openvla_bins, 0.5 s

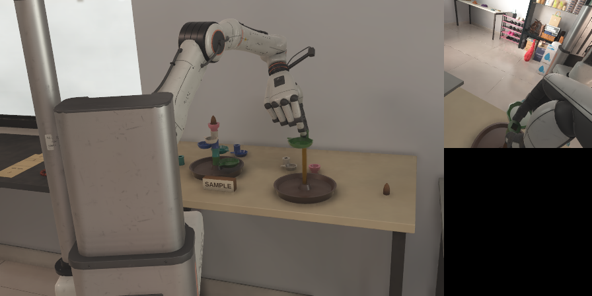R 251 -57 1530, 39 90 20, -25 31 -92, 10, tips 22 43 176, 22 84 178, 9 64 89, -14 61 79, -31 60 72. Camera 668, -6 -94 -32

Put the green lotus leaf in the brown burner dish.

129 145 134 128 128 128 0 128 128 128 128 128 128 128 128 128 128 128 128 128 128 128
